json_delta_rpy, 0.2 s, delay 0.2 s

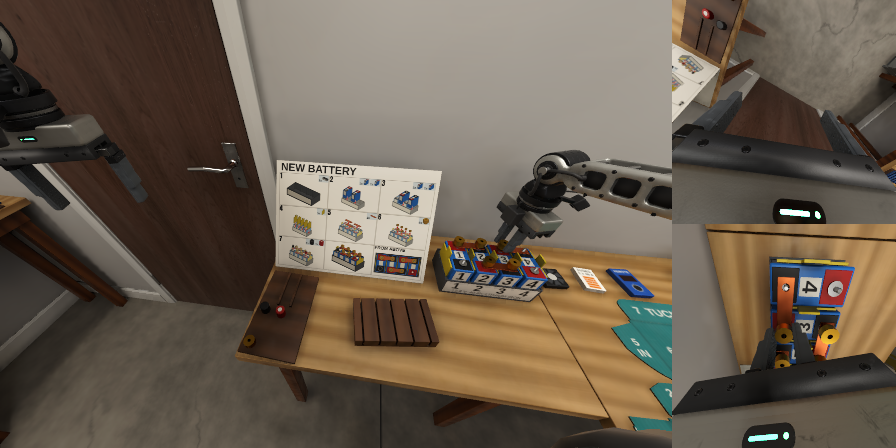R 429 -501 123, 0 0 -100, -100 4 0, 23. L 490 320 321, 0 0 -100, 0 100 0, 110. Base. Camera 122 -14 539, 73 -13 -67, -17 -98 0

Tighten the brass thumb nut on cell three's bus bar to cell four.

{"right": {"position": {"x": 0.4, "y": 0.2, "z": -0.3}, "rotation": {"roll": -0.1, "pitch": 0.0, "yaw": -25.8}, "grip": 0.12}}
